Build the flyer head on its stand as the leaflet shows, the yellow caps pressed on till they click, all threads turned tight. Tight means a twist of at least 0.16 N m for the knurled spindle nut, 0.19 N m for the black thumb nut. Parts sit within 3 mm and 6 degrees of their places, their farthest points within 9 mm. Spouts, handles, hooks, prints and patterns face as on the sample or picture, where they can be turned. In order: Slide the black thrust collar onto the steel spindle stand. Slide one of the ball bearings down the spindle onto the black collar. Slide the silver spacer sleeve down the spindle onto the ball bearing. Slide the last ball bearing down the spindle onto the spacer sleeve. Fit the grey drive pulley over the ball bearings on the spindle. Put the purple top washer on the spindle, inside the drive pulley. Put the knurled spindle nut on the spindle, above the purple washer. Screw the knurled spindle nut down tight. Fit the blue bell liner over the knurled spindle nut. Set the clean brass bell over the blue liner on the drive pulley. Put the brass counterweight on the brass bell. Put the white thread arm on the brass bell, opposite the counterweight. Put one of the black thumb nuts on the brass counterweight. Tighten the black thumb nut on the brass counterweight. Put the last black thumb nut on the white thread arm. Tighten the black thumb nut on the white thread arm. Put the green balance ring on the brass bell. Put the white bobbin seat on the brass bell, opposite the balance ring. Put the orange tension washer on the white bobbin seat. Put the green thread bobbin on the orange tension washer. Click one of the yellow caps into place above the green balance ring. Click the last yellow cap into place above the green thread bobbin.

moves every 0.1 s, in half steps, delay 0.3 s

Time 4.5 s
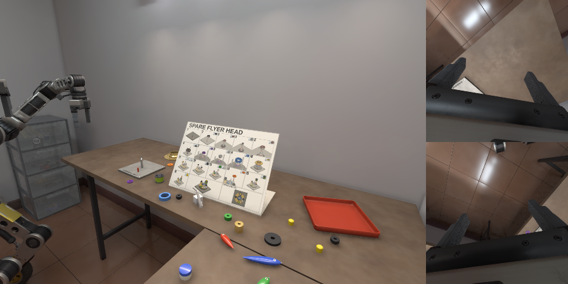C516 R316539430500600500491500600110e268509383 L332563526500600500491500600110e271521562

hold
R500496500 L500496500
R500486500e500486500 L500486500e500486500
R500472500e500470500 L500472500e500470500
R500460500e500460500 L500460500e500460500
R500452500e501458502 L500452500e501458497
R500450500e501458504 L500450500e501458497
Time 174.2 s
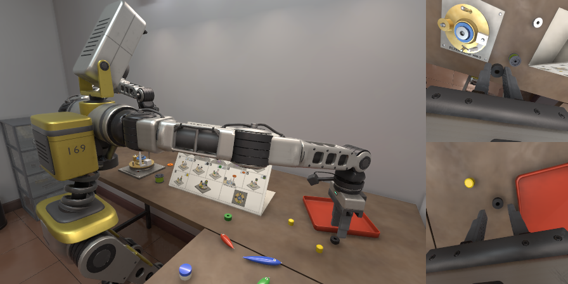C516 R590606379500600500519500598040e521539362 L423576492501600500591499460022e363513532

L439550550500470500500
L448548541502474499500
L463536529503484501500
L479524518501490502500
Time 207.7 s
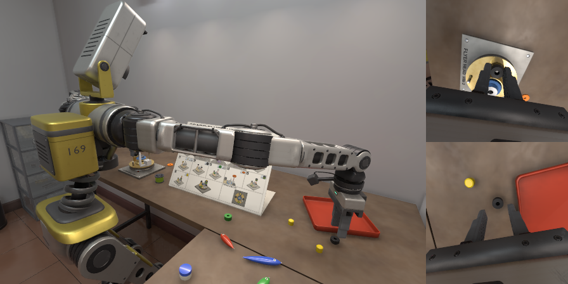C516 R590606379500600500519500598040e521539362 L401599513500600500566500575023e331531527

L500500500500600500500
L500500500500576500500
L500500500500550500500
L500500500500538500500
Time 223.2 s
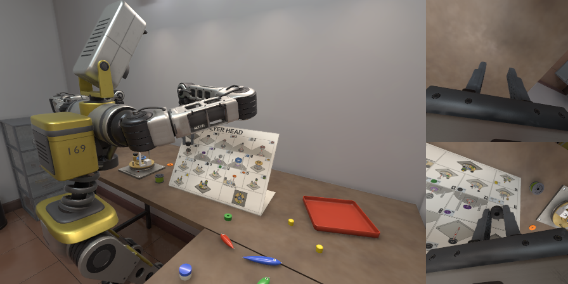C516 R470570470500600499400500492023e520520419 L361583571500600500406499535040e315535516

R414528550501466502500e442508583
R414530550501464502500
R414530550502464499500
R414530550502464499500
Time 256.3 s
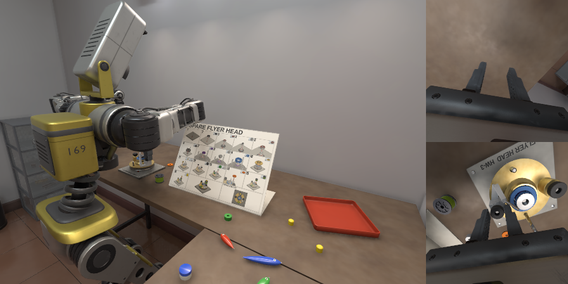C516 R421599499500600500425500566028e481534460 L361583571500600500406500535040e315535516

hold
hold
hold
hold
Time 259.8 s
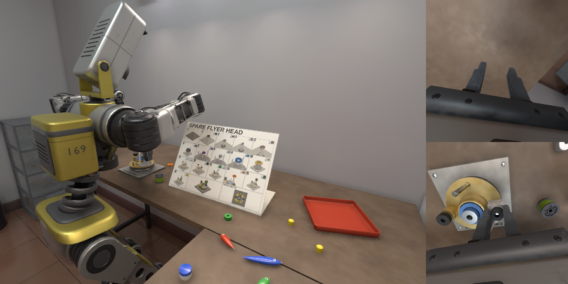C516 R421599499499600500587501450023e480528460 L361583571500600500406500535040e315536516

R499500498500538500500
R499500498498528501500
R499500498498512501500
R500500500500504500500
hold
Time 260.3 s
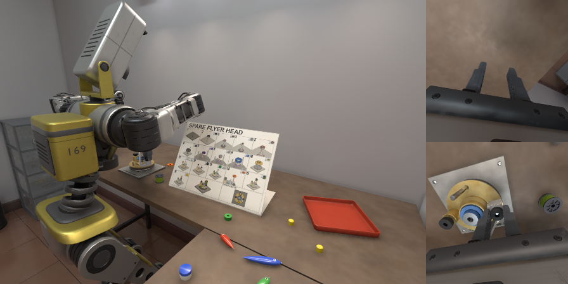C516 R421599499499600500578501437023e480528460 L361583571500600500406500535040e315536516

R500500500500504500500
R500500500500520500500
R500500500500536500500
R500500500500528500500
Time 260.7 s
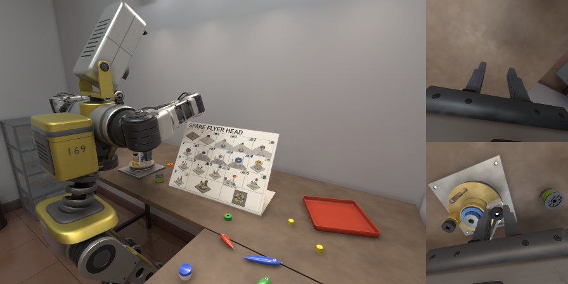C516 R421599499499600500576500435023e480528460 L361583571500600500406500535040e315536516

R500500500500512500500
hold
hold
R500500500500528500500
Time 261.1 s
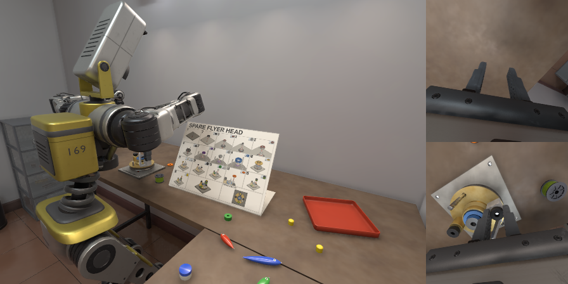C516 R421599499499600500564500423023e480528460 L361583571500600500406500535040e315536516

R500500500500558500500
R500500500501582502500
R500500500499594503500
R501500502498586501500
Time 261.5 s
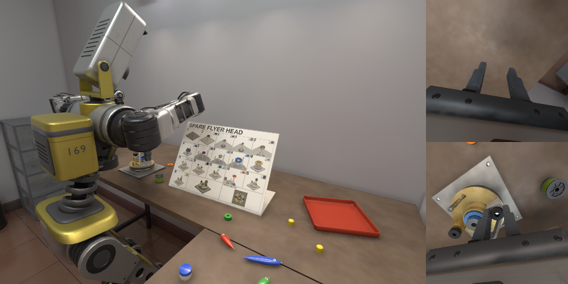C516 R421599499499600500553500415023e480527460 L361583571500600500406500535040e315536516

R500500500500566500500
R500500500500540500500
hold
hold
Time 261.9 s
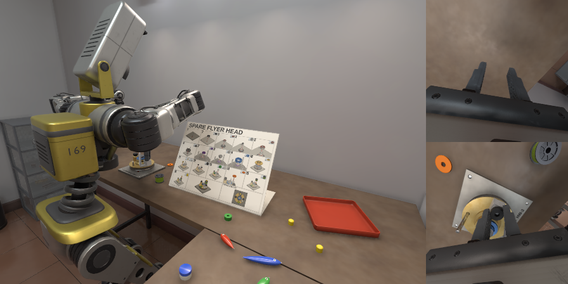C516 R421599499498600500494500400024e479525460 L361583571500600500406500535040e315536516

R501500502500522500500
R501500502500538500500
R501500502500528500500
hold
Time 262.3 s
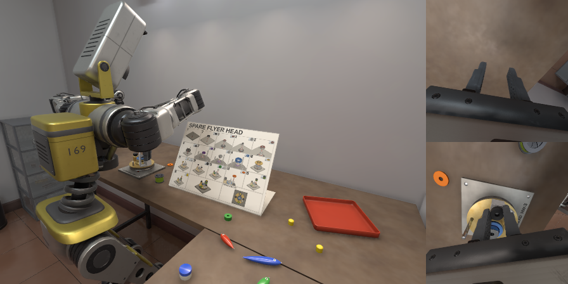C516 R421599499498600500481500402023e479524460 L361583571500600500406500535040e315536516

hold
R501500502500502500510
R500500500500502500505
hold
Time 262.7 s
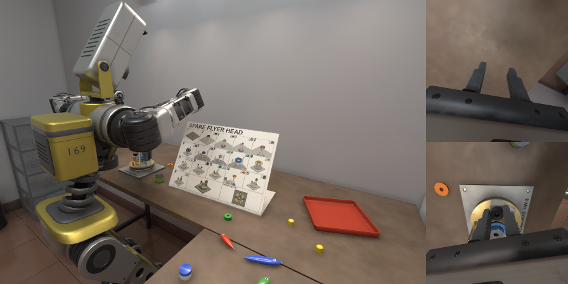C516 R421599499498600500465500406023e479524460 L361583571500600500406500535040e315536516

hold
R502500499500496500500
R502500499500478500500
R500500500500458500500
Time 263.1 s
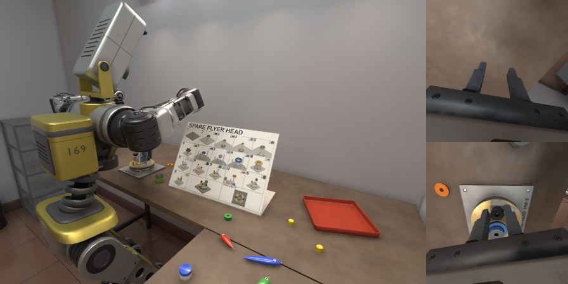C516 R421599499498600500464500407028e479524460 L361583571500600500406500535040e315536516

R498500501502438499500
R500500500502426499500
R499500498500432500500
R499500498500446500500
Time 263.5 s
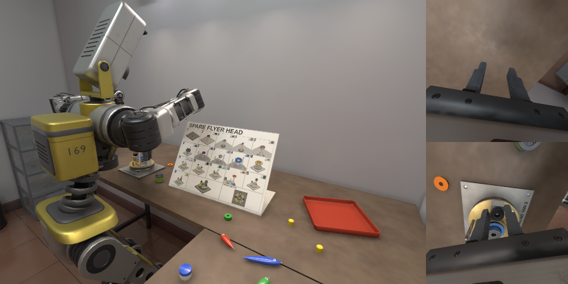C516 R421599499498600500486500401028e480525460 L361583571500600500406500535040e315536516

R500500500500470500500
R500500500500490500500
hold
R500500500500500500473
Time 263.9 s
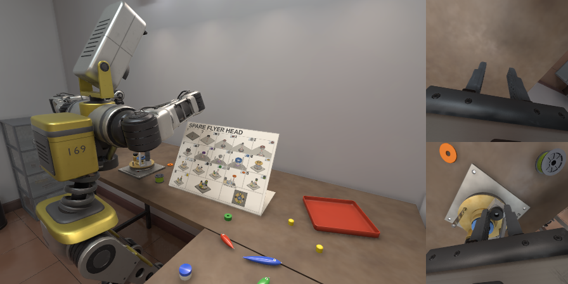C516 R421599499498600500532500405028e480526460 L361583571500600500406500535040e315536516

hold
hold
hold
hold
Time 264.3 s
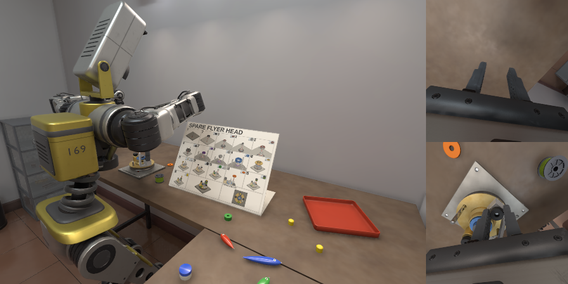C516 R421599499498600500533500406023e480527460 L361583571500600500406500535040e315536516

hold
R500500500500524500500
R500500500500548500500
R500500500500556500500
R500500500500552500500
R500500500500534500500
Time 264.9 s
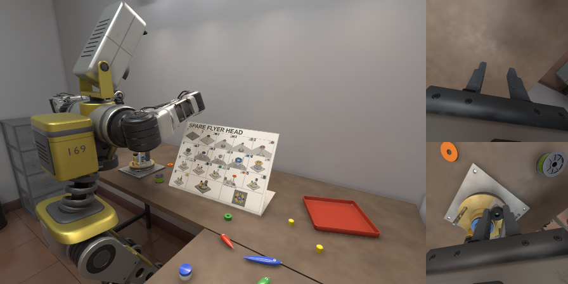C516 R421599499498600500517500401023e480526460 L361583571500600500406500535040e315536516

hold
hold
R502500499500496500500
R504500501500490500510
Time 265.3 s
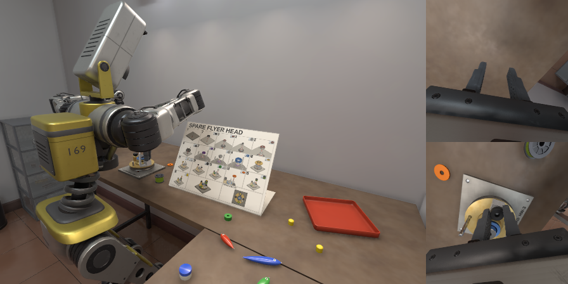C516 R421599499498600501493500400023e480525460 L361583571500600500406500535040e315536516

R504500499500490500506
R502498499
R500488500
R502474499
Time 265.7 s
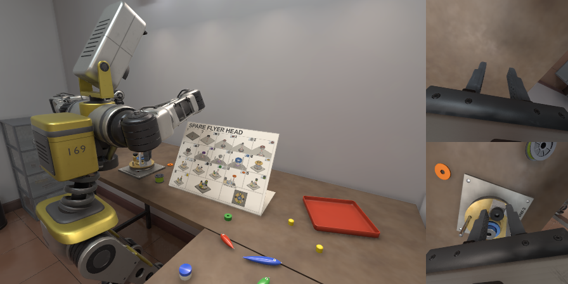C516 R422599499498600500497500400029e480525460 L361583571500600500406500535040e315536516

R513456487500498500500
R526446470499494503513
R546462449499488504500
R563486430499482504500
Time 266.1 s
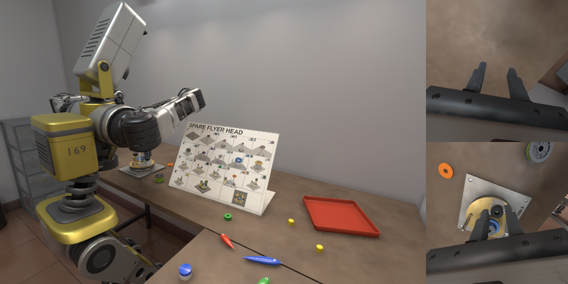C516 R423594498498600500498500400029e482522458 L361583572500600500406500535040e315536516

R571498423499480504500
R572502421497480505500
R572506419497482505500
R572506419497482505500
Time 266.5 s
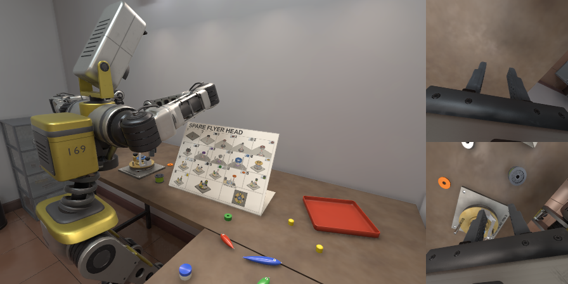C516 R435588484495600500510501401042e498518447 L361583571500600500406500535040e315536516

R572506421497482505500
R575508422497484503500
R575510422497486503500
R573510423499486503500
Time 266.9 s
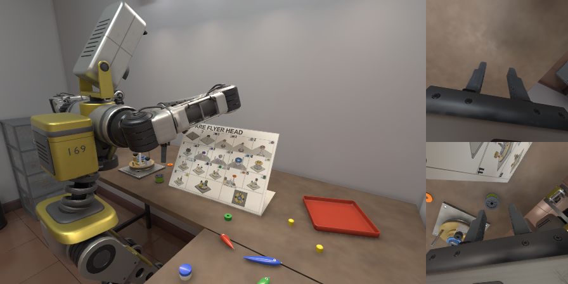C516 R451589466491600498524501403042e515520428 L361583571500600500406500535040e315536516

R576510424499486503500
R576512424497488503500
R576514426497490503500e508522367
R576516426499492503500
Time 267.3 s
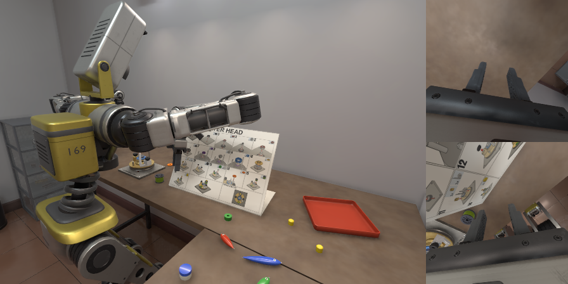C516 R467591449488599497534501406042e525525402 L361583571500600500406500535040e315536516

R576516426498492501500
R576516426496492501500
R577516428498492501500
R579516427498492501500
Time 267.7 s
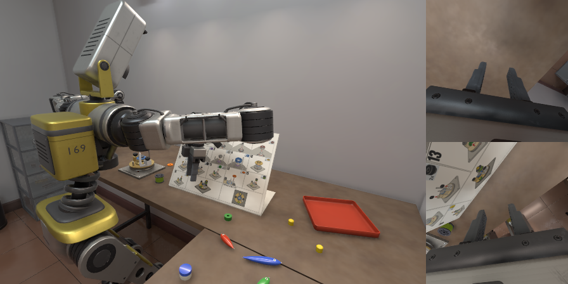C516 R484595433486599495541501409042e524531372 L361583571500600500406500535040e315535516

R579516427498492501500
R578518429498492501500
R569522436498494501500
R558526447498494501500e467514465
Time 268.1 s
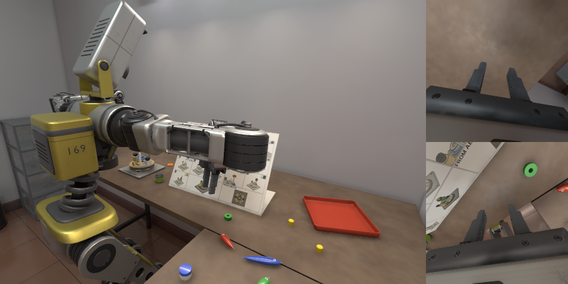C516 R501598416485599493546501411042e513538349 L361583571500600500406500535040e315535516

R536528469498496501500e484512484
R513526489
R504516499
hold
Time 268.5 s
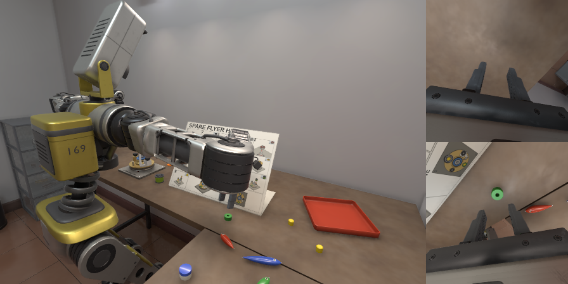C516 R513604405484598491550501413042e506541340 L361583571500600500406500535040e315535516

hold
hold
R499508503
R499520504
R502532506
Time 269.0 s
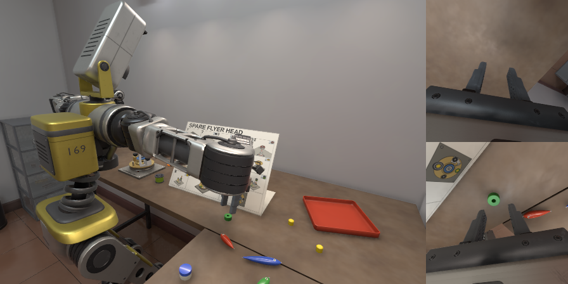C516 R513606405484598491550500413042e506541340 L361583571500600500406500535040e315535516

R502536506
R501530504
R501520502
hold
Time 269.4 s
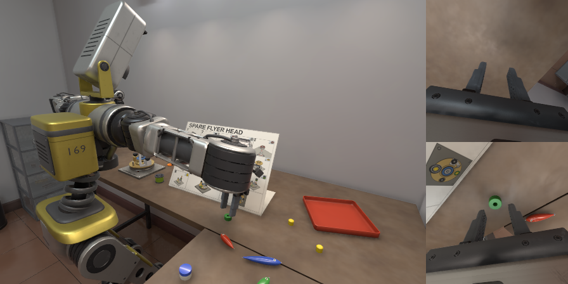C516 R513611406484598491550500413042e508541342 L361583571500600500406500535040e315535516

R500502500
R500500500
R500500500500500500460
R500500500500500500460
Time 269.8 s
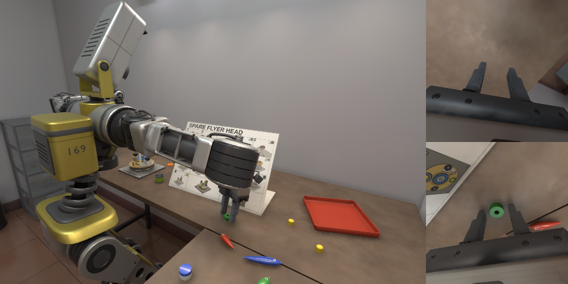C516 R513615406484598491550500413042e509541343 L361583571500600500406500535040e315535516

R500500500500500500463
hold
hold
hold
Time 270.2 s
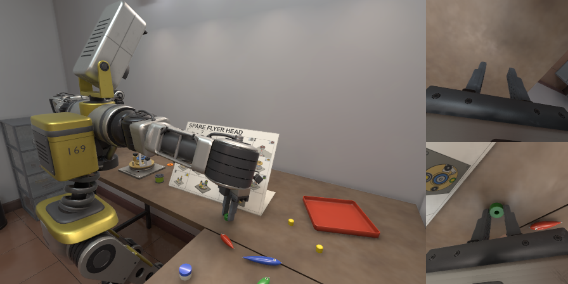C516 R513615406484598491550500413025e509541343 L361583571500600500406500535040e315535516

R500488500
R497472503
R477458514
R456450527500498500500
R434462543
R419478555500496500500
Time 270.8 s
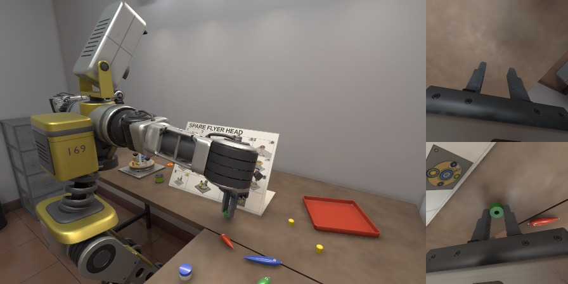C516 R511609408484598491550500413025e509540343 L361583571500600500406500535040e315535516

R410486560
R410488560501498502500e553474594 Le500502500
R410488560501496502500
R410486560
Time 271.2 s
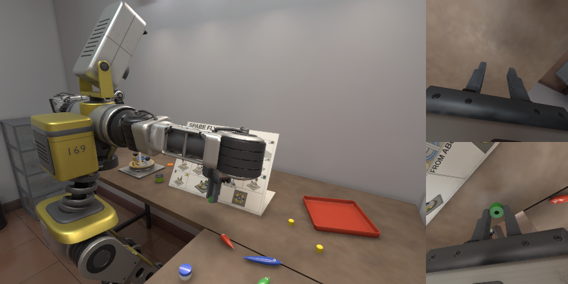C516 R495603419485598491552500415025e517538354 L361583571500600500406500535040e315535516

R409488560501498502500
R411488562501498502500
R411486562501498502500e498476651
R411486562500498500500e485476649
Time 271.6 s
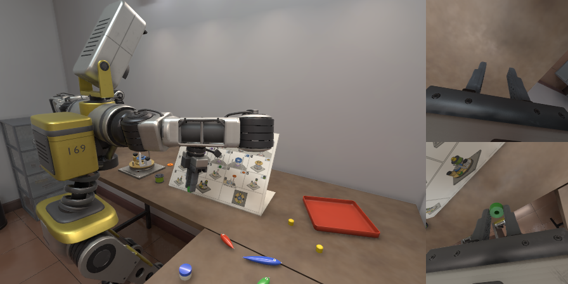C516 R475600432485598490554500416025e526532381 L361583571500600500406499535040e315536516

R412488565500498500500e470484643
R413490567501498502500e458488630
R414490569
R416490571503498501500
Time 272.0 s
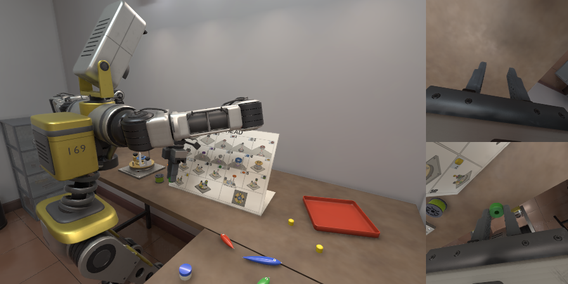C516 R455598445486598489556499417025e523527414 L361583571500600500406500535040e315536516

R419492572
R419492574501498502500
R422492575
R423494577
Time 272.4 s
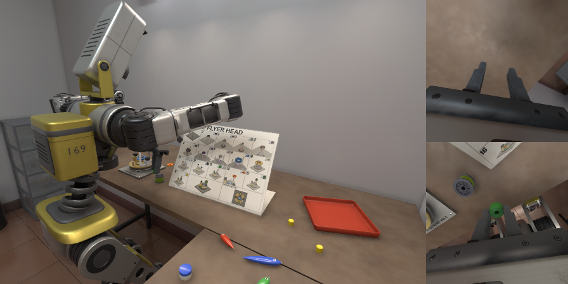C516 R437596460485598489557500418025e510526438 L361583571500600500406500535040e315536516

R425496578
R427494577502498499500
R432494574
R440496565
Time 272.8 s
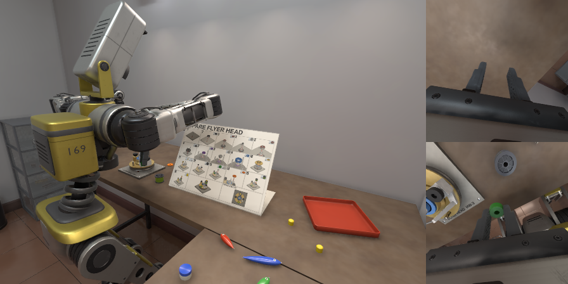C516 R419594477485598489558499418025e493528454 L361583571500600500406500535040e315536516

R458498546
R476498529
R491498516
hold
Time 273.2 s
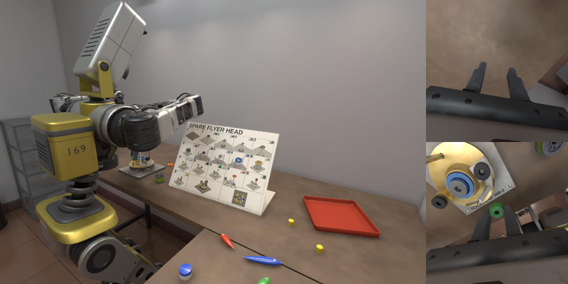C516 R406593490486598489558499419025e477529462 L361583572500600500406500535040e315536516

hold
hold
hold
R498506507
R496514512
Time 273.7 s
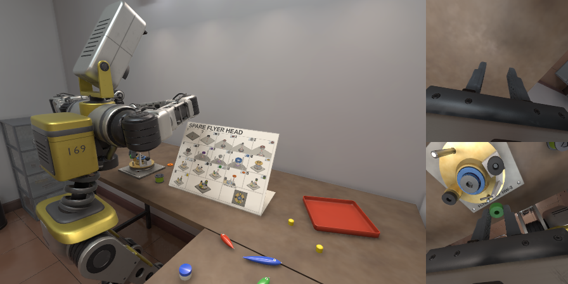C516 R405593492485598490558500419025e475530462 L361583571500600500406500535040e315536516

R492524515
R491528518
R496524512
R499520504
